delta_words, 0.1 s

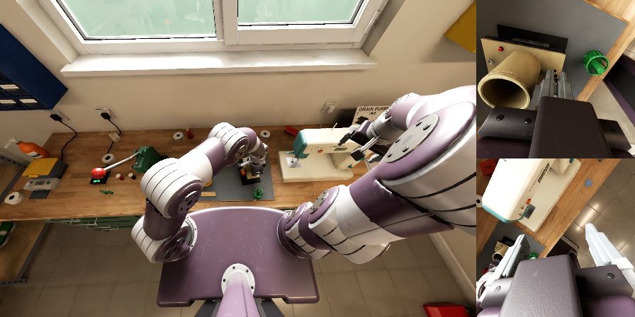R 402 444 302, 21 95 24, 75 1 -66, 94. L 84 765 371, 0 100 1, 20 1 -98, 8. Base. Camera 885, 0 86 52, 100 0 0

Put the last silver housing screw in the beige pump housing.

R right 1 tipaway 0 L down 3 away 1 tipaway 0 close 8 B500500500
